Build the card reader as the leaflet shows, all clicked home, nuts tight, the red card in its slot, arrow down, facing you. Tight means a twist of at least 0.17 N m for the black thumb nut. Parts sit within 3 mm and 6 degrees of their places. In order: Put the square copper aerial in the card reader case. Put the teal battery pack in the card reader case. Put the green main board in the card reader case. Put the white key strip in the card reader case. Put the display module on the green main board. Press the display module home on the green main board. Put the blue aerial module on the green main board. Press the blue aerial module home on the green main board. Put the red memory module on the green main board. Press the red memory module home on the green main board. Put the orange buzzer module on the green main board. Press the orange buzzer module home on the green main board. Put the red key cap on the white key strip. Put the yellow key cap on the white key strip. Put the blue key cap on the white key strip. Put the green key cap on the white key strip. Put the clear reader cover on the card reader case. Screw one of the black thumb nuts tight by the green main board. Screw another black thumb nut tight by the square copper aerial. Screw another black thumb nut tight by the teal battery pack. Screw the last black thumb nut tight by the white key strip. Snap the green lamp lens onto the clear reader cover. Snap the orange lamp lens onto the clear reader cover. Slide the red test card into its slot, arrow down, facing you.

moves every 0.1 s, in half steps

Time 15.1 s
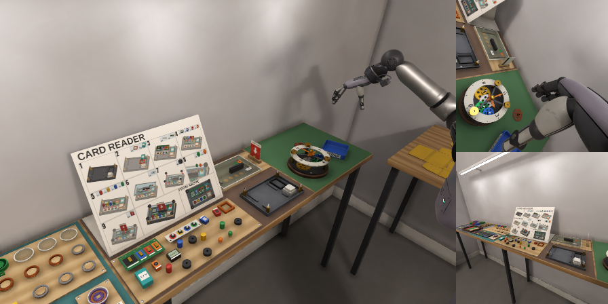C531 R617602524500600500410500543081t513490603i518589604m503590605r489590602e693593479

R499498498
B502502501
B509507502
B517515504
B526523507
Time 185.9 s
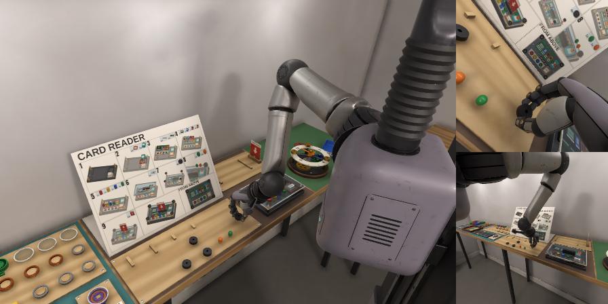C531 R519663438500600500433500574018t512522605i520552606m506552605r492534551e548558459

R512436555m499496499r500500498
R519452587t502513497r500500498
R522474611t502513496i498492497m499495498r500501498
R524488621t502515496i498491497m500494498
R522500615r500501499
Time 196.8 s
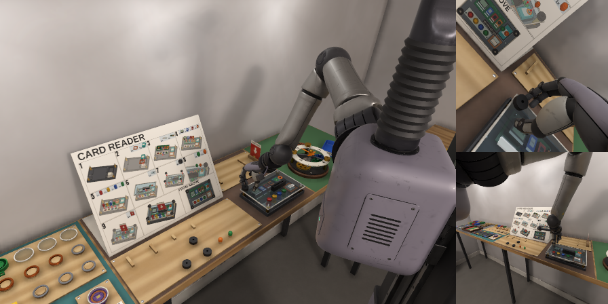C531 R530662474500600500433500574029t513519605i520562606m505560605r492534555e574550463

R468502517m500499500
R450504489m500501500
R450504470
R479502469
R506504481t506504500
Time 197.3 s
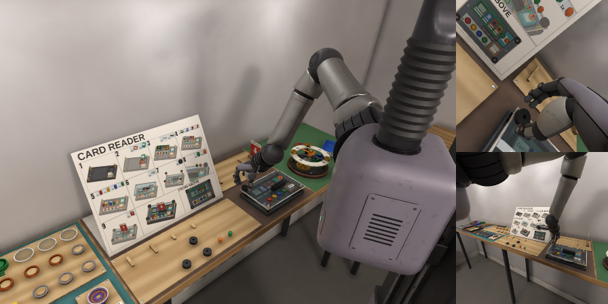C531 R523663474500600500433500574033t507514605i520559605m505560605r492534555e569551463

R517504494t506506500
R515502499t504505499
Rt501502500
Rt499500500
hold
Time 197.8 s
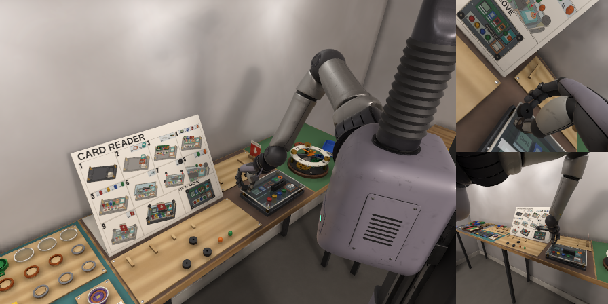C531 R525664473500600500433500574027t514520605i520559605m505560605r492534555e571551463

Rt499504500i500496500m500496500
Rt499505500i500495500m500495500
Ri500495500m500495500
Rt500499500i500495500m500495500
Rt500499500i500495500m500495500
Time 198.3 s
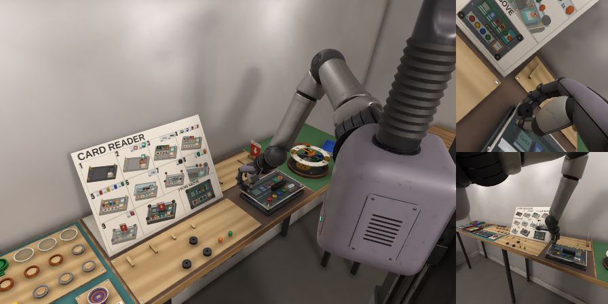C531 R525663473500600500433500574020t513522605i520554606m505554605r492534555e571551463

Rt500502500i500499500m500499500
Rt501513497i499496498m500497498r500500499
Rt502523493i498492497m500493496r500500497
R499498498500502500500t503528490i498488496m499489495
R499498498500516500500t503525490i498488496e498504501
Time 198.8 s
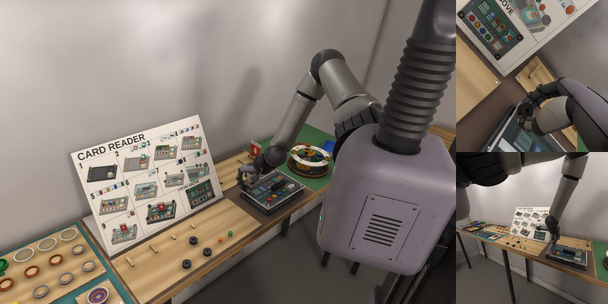C531 R526664473500600500433500574017t512524604i520553605m505553605r492534553e571551463

R497498499500532500500t503525490i498487495m499489495r500500498
R499498498500544500500r500500498
R497498499500548500500r500500498
R499498498500550500500
R499498498502550499500r500500498
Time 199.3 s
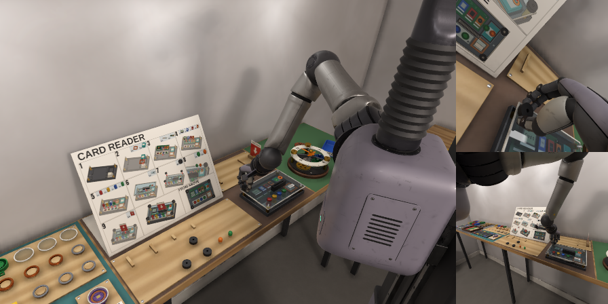C531 R525664472500600500454500589016t511524604i520553605m505552605r492534551e567553463

R499498498502550499500e481512500
R499498498500548500500
R500498500500548500500t505525490r500501498
R500498500500548500500
R499498498500550500500
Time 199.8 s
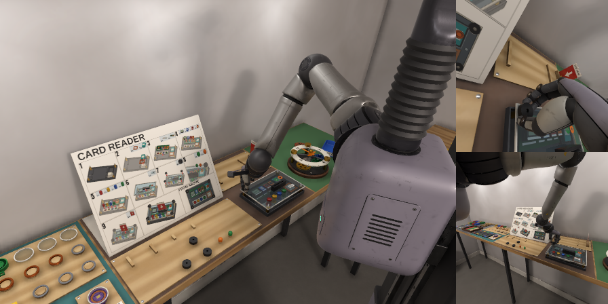C531 R525664472500600500490500599016t511524604i520553605m505552605r492535548e562555463

R497498499500550500500
R497498499500550500500r499501499
R499498498500548500500
R499498498500548500500
R498498501500550500500
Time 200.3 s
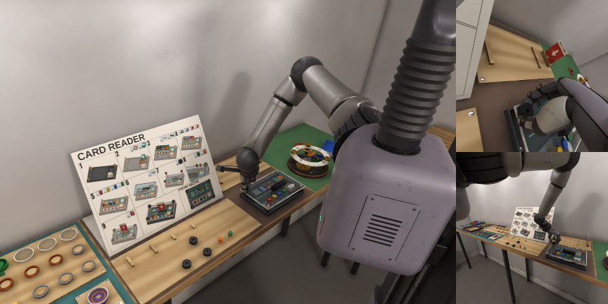C531 R525664472500600500527500596016t512524604i520553605m505552605r491536547e557557462

R500498500500550500500
R500498500500550500500
R500498500500548500500
R498498501500548500500
R497498499500548500500
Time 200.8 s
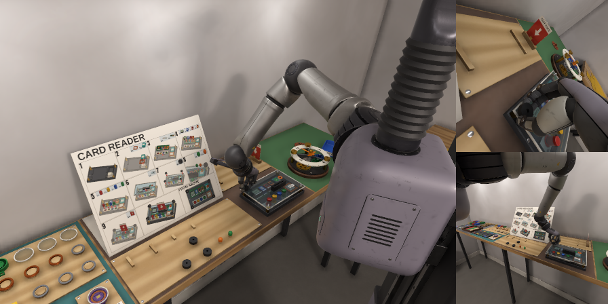C531 R525664472500600500563500578016t511524604i520553605m504552605r491536547e553559461

R499498498500550500500
R500498500500550500500
R500498500500550500500
R500498500502548499500
R500498500502548499500
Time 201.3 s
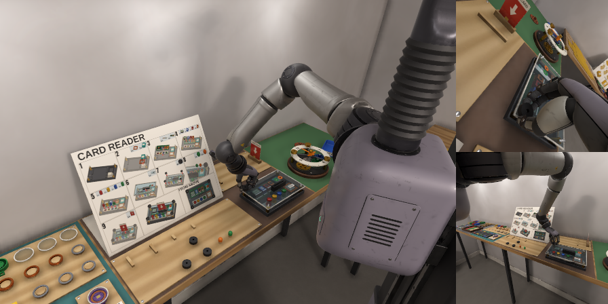C531 R525664472500600500587500549016t511524604i520553605m504552605r491536547e551562460

R500498500500548500500
R500498500500550500500
R500498500500550500500t506525490i498486495
R500498500500550500500
R500498500500548500500
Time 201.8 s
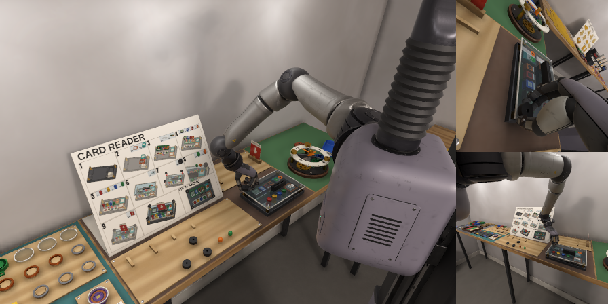C531 R525664472500600500599500514016t511524604i521553605m504552605r491536547e550565460

R500498500500548500500
R500498500500548500500
R500498500500550500500
R500498500500550500500
R500498500500550500500
